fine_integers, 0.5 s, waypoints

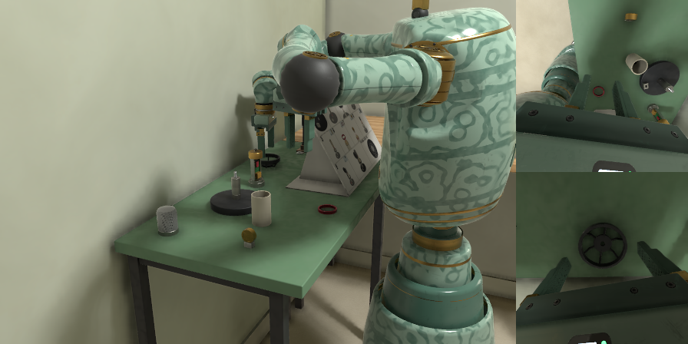R 528 -264 59, 0 0 -100, 0 100 0, 110. L 325 218 220, 1 0 -100, 90 -43 1, 37. Base. Camera 124 1264 528, 26 -91 -33, -96 -26 -3
52765,-26437,5929,7,-31399,-18,11000,32513,21800,22045,26493,16810,119,3728,0,0,0

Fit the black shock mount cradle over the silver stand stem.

52713,-26228,1977,5,-31407,-6,11000,32523,21785,22047,26494,16810,122,3728,-9,-9,-2
